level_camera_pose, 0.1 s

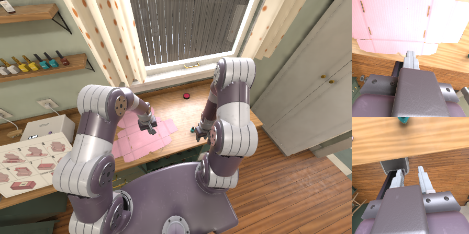R 155 700 338, 0 100 0, 94 0 33, 38. L -158 678 373, 0 100 0, 94 0 33, 0. Base. Camera 813, 0 81 58, 100 0 0
R539675335500600500594500533038 L461669343500600500594500533000 B500500500

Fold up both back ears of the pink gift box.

R528674332500600499592500538012 L448672343500600500592500538000
